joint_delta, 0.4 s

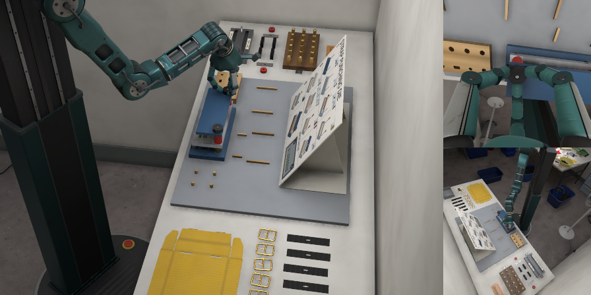R joints -71 21 88 17 -72 154, 206 459 127, 0 0 -100, 12 -99 0, 24, tips 0 -22 153, 19 11 151, -16 9 152. Torso joints 842. Base. Camera 1225 -785 1358, -47 56 -68, 77 63 -2

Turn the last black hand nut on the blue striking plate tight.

R480487520401529646484t500523488i476485485m524486484 B500500500
